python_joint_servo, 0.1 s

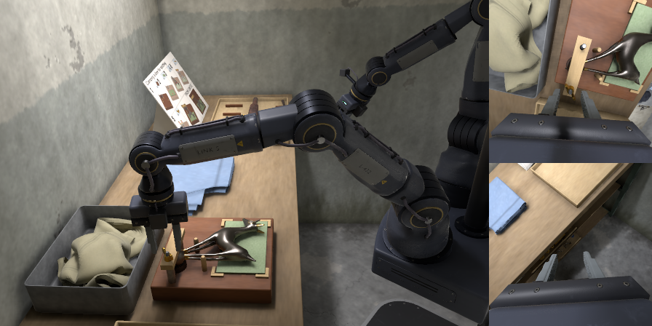R joints -64 16 -46 121 -26 24 42, 452 -107 156, 52 10 -85, -5 -99 -14, 50. L joints 42 33 -2 52 -13 81 -86, 422 629 146, 0 0 -100, -68 -73 0, 40. Torso joints 443. Base. Camera -190 1022 731, 60 -64 -49, -75 -67 -5
right.servo_j([-1.117, 0.286, -0.811, 2.108, -0.448, 0.421, 0.740])
right.gripper.move(0.050)
left.servo_j([0.736, 0.576, -0.037, 0.902, -0.235, 1.418, -1.508])
left.gripper.move(0.040)
torso.move(0.443)
base.move(0.000, 0.000, 0.000)

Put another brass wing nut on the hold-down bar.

right.servo_j([-1.116, 0.286, -0.811, 2.108, -0.447, 0.421, 0.739])
left.servo_j([0.668, 0.513, -0.031, 0.972, -0.249, 1.400, -1.447])
